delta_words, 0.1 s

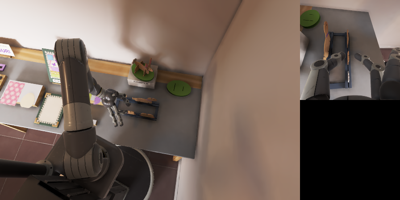R -154 1180 419, 71 67 -24, -26 -8 -96, 25, tips 0 -25 176, 30 121 160, 0 23 178, -30 121 160. Base. Camera 1308, 0 93 37, 100 0 0

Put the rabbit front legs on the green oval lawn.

R right 2 down 14 near 1 tipaway 0 close 6t500504500i500504496m500496500r500504496 B500500500
